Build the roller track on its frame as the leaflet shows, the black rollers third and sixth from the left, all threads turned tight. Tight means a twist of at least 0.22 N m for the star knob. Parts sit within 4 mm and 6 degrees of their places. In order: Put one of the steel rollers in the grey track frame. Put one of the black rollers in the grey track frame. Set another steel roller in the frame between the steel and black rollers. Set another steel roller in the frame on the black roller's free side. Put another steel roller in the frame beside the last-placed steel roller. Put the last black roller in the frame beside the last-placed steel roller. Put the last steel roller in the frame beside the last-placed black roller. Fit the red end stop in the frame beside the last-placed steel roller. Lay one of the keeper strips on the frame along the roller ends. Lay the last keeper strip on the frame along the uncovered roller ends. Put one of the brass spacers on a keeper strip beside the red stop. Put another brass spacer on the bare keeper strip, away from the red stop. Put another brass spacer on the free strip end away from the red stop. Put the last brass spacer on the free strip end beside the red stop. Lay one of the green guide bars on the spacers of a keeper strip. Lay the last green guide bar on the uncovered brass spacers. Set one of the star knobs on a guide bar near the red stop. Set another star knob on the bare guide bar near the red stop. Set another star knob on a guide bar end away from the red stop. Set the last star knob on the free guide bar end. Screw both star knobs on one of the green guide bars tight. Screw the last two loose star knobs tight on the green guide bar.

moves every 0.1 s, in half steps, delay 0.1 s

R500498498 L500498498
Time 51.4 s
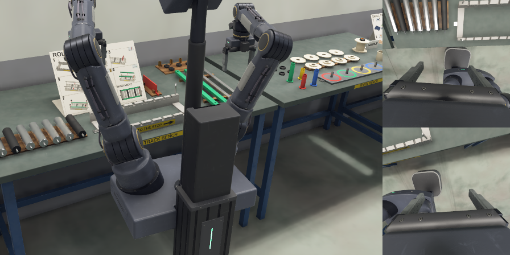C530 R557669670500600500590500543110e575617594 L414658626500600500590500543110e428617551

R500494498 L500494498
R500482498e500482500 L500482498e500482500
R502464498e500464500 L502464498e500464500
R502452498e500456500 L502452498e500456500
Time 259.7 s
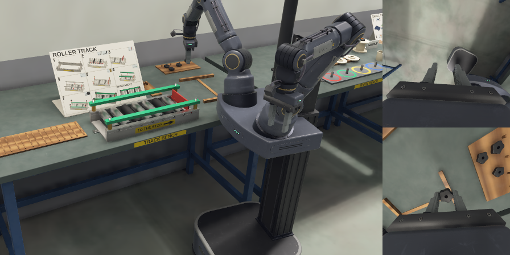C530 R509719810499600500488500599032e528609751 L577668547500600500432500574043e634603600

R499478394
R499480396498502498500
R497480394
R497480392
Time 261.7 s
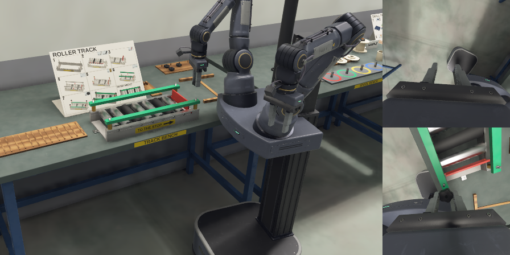C530 R519704703500600501468499595032e562599748 L577668546500600500432500574043e634603600

hold
hold
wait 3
R498500502
hold
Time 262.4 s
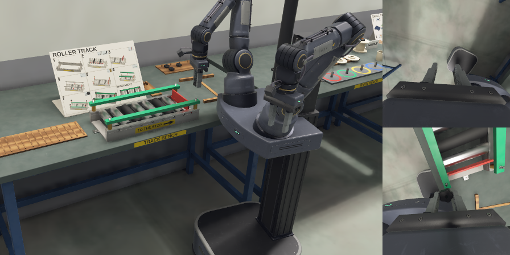C530 R519705703500600500468500595032e562599748 L577668546500600500432500574043e634603600

hold
R500512500
R502522500
R502526502
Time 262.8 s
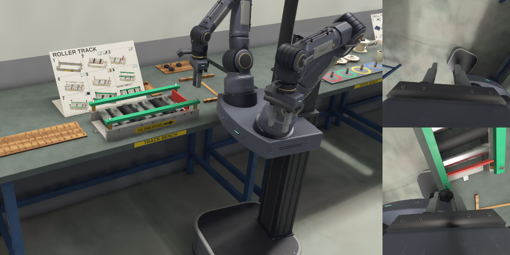C530 R518706703500600500468500595032e560599747 L577668547500600500432500574043e634603600

R502528502
R502528502
R502526502
R502528500
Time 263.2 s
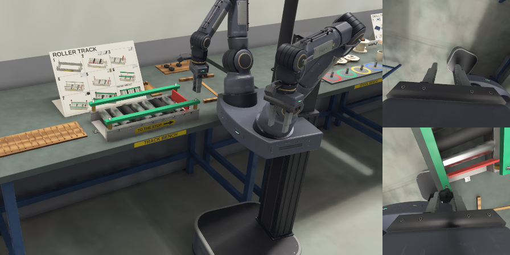C530 R519712703500600500468500595032e556598745 L577668546500600500432500574043e634603600

R502526500
R502522502
R502520502
R502520502
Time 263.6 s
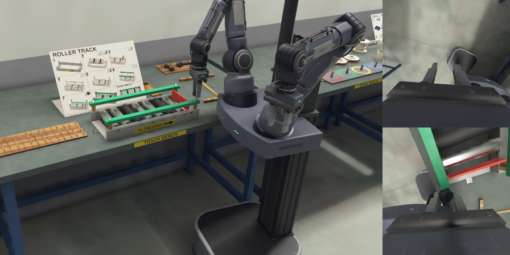C530 R519718703500600500468500595032e548598741 L577668546500600500432500574043e634603600

R500518500
R502512500
hold
R502498500
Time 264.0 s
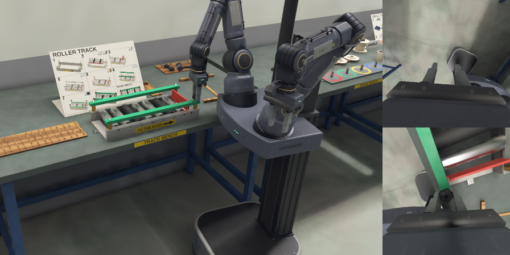C530 R519721703500600500468500595033e545598739 L577668547500600500432500574043e634603600

hold
R502498500500500500511
hold
hold
hold
